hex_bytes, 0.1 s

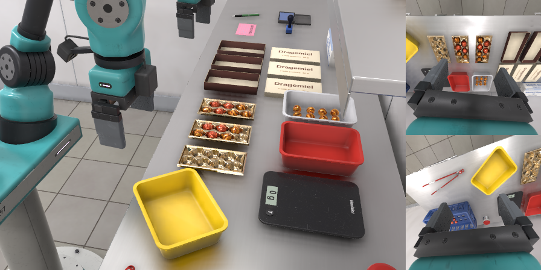R -115 357 523, 0 100 0, 30 0 95, 94. L -19 388 990, 1 100 0, 38 -1 92, 94. Camera 677, 0 59 80, 100 0 0

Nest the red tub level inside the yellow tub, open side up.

80080080080080080000073A7E18727E37DF8DE498
